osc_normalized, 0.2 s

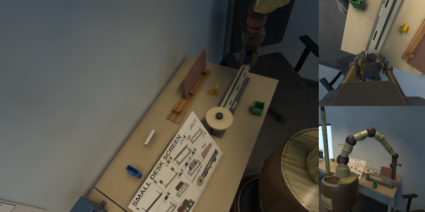R 446 -459 165, -1 0 -100, 92 39 -1, 43. Base. Camera 306 396 929, 43 -42 -80, -83 -53 -18

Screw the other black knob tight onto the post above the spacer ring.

[-0.001, 0.002, -0.002, -0.001, 0.002, 0.106, 0.35, 0.000, 0.000, 0.000]
